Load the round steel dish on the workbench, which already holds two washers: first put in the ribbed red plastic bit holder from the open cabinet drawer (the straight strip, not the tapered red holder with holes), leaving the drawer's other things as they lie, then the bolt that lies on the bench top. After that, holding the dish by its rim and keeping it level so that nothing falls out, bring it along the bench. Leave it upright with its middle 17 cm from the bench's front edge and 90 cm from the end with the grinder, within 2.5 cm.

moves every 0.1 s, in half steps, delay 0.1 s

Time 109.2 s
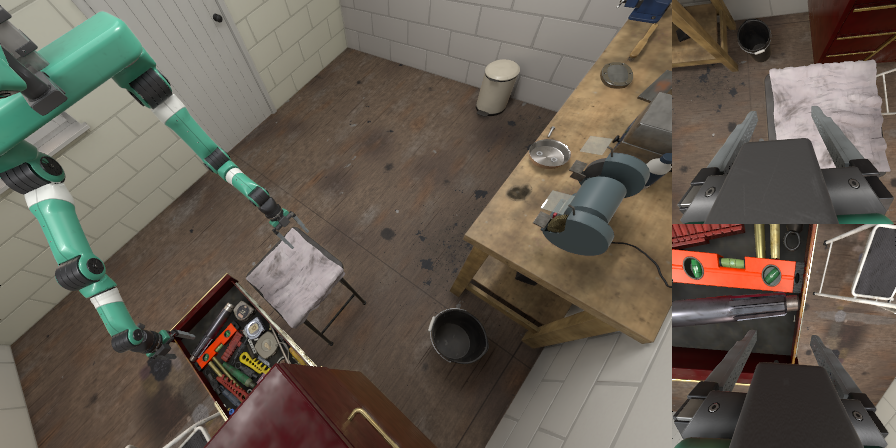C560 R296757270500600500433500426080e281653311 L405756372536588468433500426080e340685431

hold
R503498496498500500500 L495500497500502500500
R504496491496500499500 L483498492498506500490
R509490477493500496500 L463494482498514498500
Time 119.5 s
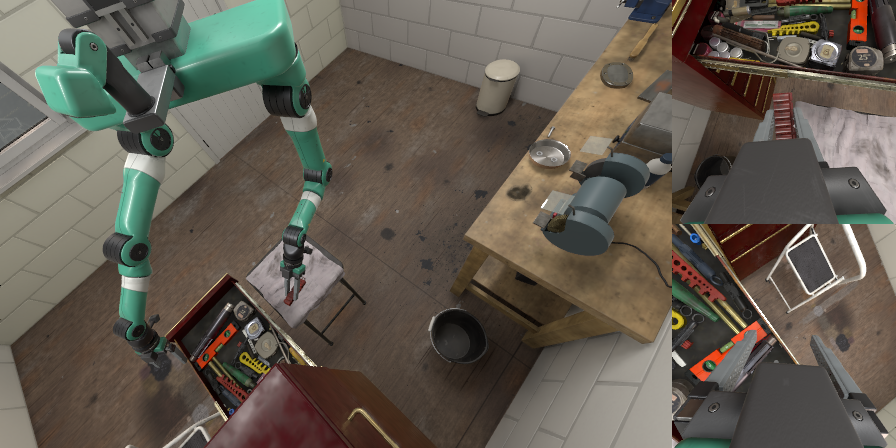C560 R308740259489594467402484487080e332645326 L411745313473578443411502545027e451688406

B477565503
B477567503
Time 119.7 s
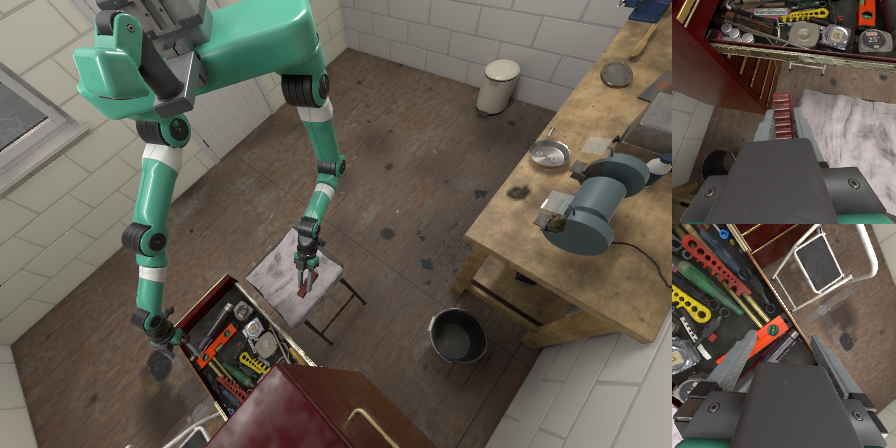C560 R320740265489594467402484486080e345645333 L423745319473578443410502544027e463688413

B476568503
B476569502
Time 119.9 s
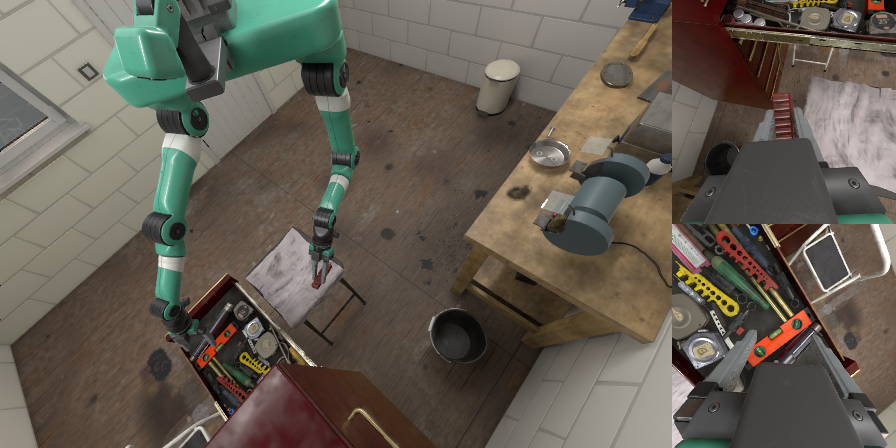C560 R334741272490594467402484486080e358645340 L437745326474578443410502544027e476688420

B475571503
B475572503
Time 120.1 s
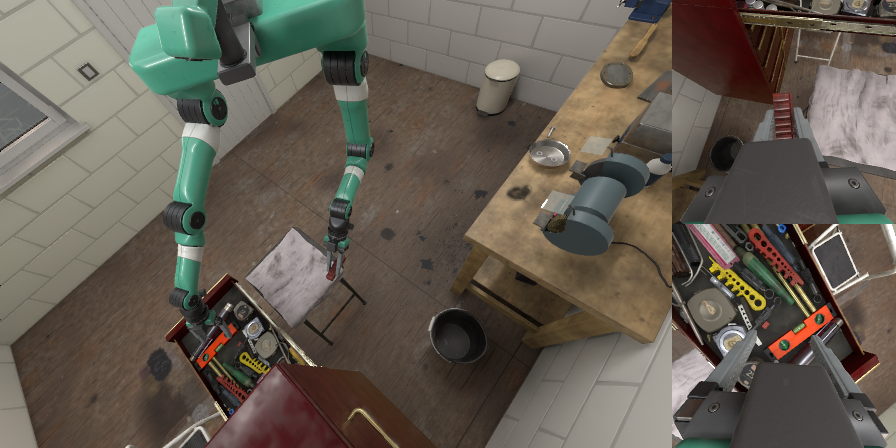C560 R351740281490594467402484485080e372645347 L454745336474578443410502544027e490688428

B474573503
B474574502
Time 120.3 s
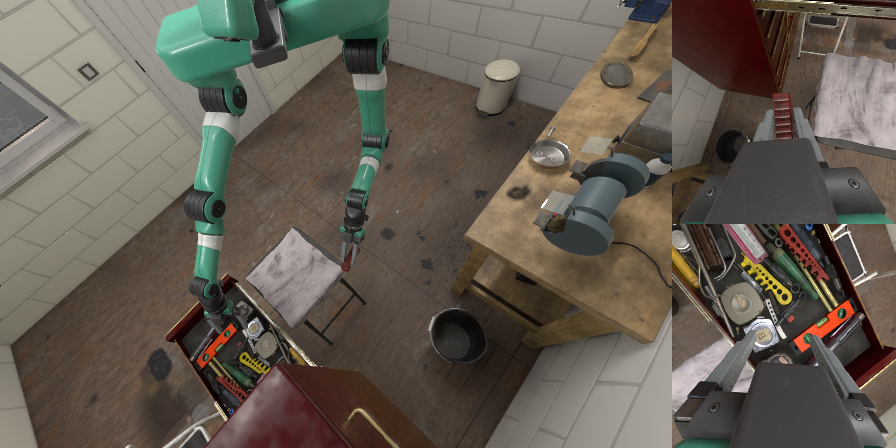C560 R362741286490594467402484485080e386645355 L465745342474578443410502543027e504688436

B474575503
B474576503
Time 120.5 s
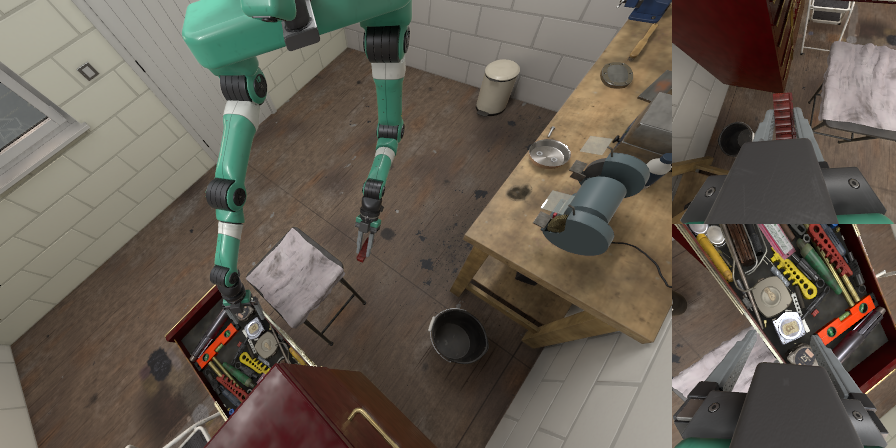C560 R377740294490594467402484485080e401645363 L479745350474578443410502543027e518688444

B474576503
B474576503
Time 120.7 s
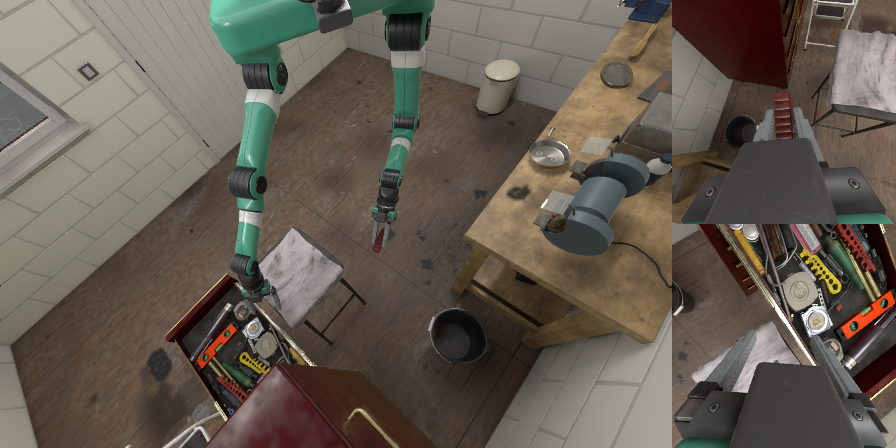C560 R392740302490594467403484484080e416645370 L494745358474578442410502543027e532688453

B473576503
B473576503
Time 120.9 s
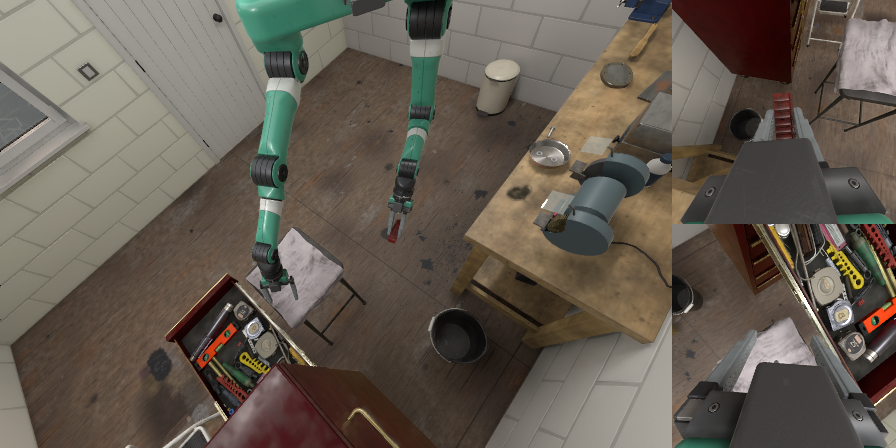C560 R407740309490594467403484484080e431645378 L509745366475578442409502542027e547688461

B473576503
B474575503
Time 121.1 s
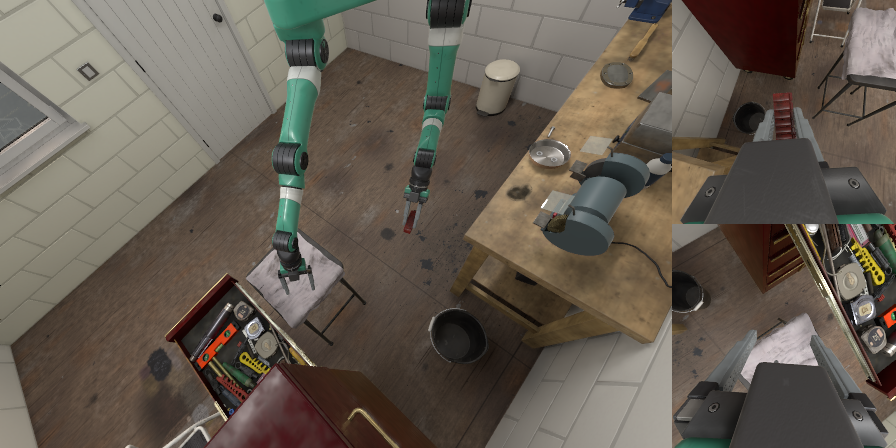C560 R426741320490594467403484483080e445645387 L527745377475578442409502542027e561688470

B474575503
B474574503
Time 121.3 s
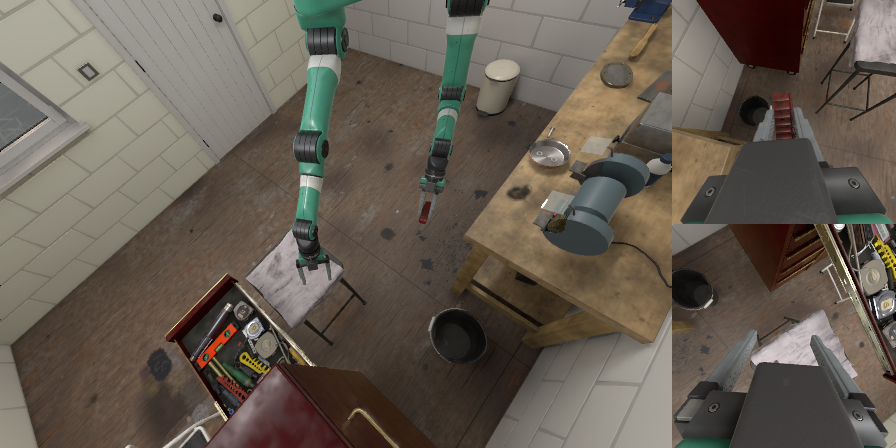C560 R441740328491594467403484483080e460645395 L542745385475578442409502541027e575688478

B474573503
B475572502
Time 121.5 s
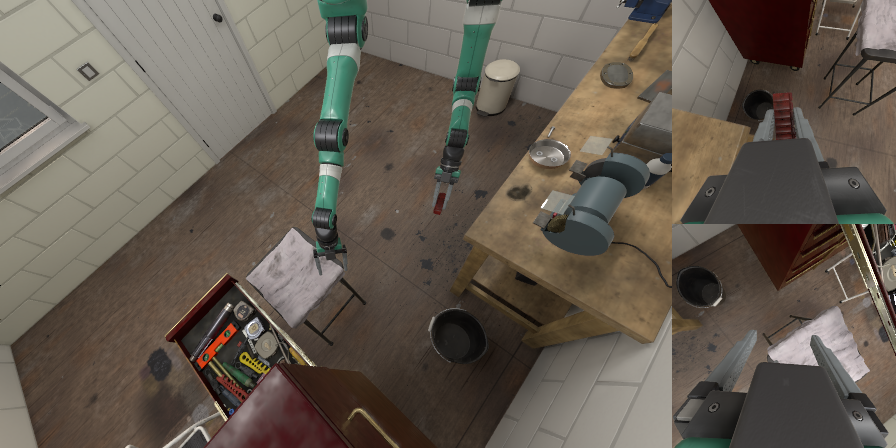C560 R456741336491594467403484482080e474645403 L556745394476578442409502541027e589688487

B476571502
B476570503
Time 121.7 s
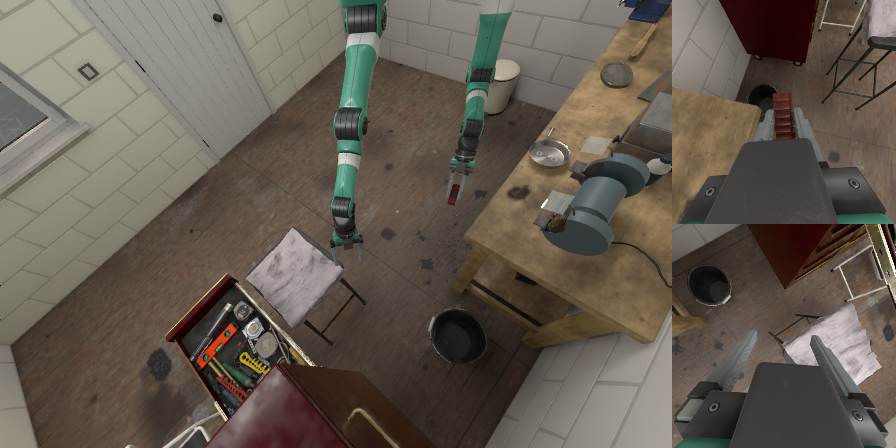C560 R466741341491594467403484482080e488645410 L567745400476578442409502541027e603688495

B476569503
B476567503
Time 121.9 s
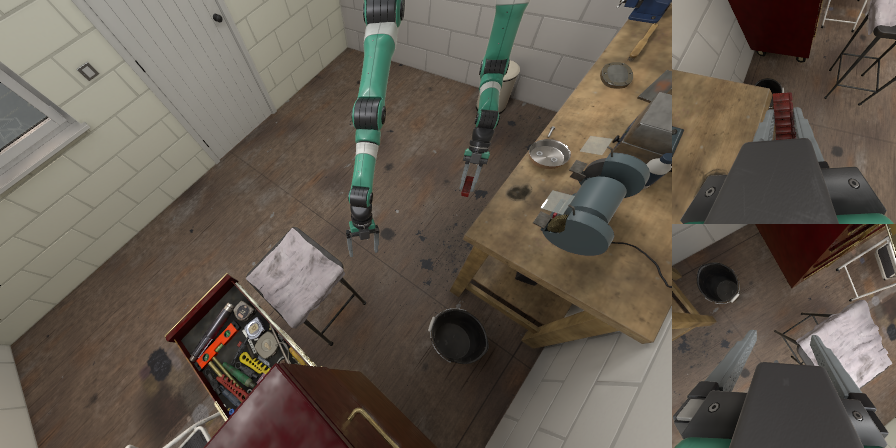C560 R483741351491594467403484482080e501645418 L583745410476578442408502540027e616688503

B477565502
B478563502
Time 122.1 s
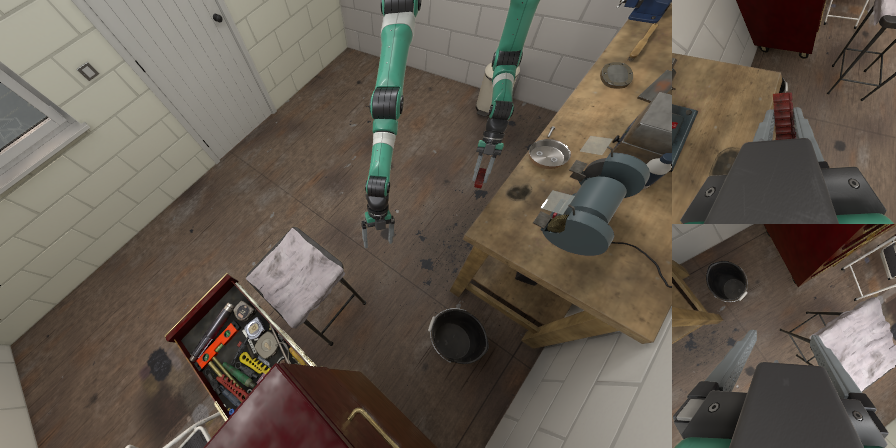C560 R493741356491594467403484481080e514645425 L593745415476578442408502540027e628688511

B479561502
B479559503
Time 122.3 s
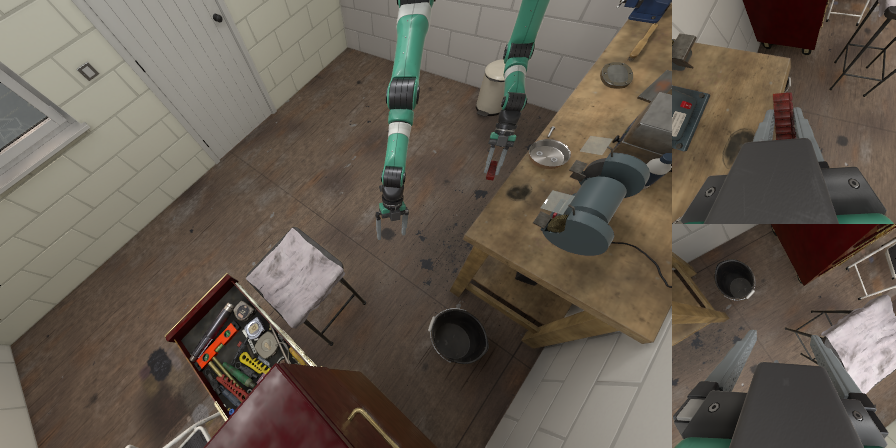C560 R508741365491594467403484481080e526645432 L608745424476578442408502540027e640688518

B480557503
B481555502
